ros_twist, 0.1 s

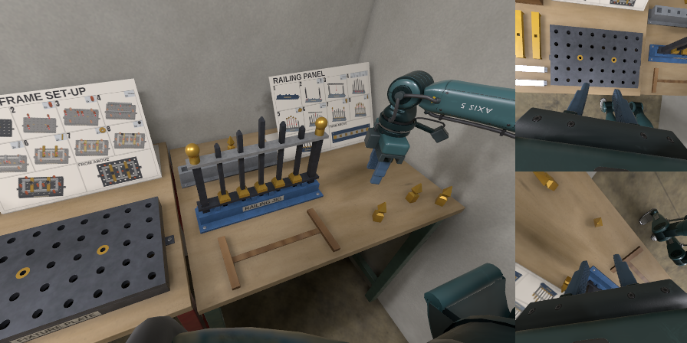R 418 -456 171, 0 1 -100, -85 52 0, 45. L 386 268 332, 34 -6 -94, -17 -99 0, 43. Base. Head -21 42. Camera 107 -30 569, 69 -26 -67, -35 -94 0

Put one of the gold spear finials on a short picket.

right_twist: {linear: {x: -0.100, y: -0.105, z: -0.168}, angular: {x: -0.03, y: 0.02, z: -0.12}}
right_gripper: {position: 0.045}
left_twist: {linear: {x: 0.000, y: 0.000, z: 0.000}, angular: {x: 0.00, y: 0.00, z: 0.00}}
left_gripper: {position: 0.043}
cmd_vel: {linear: {x: 0.000, y: 0.000}, angular: {z: 0.00}}
head: {pan: 0.00, tilt: 0.00}
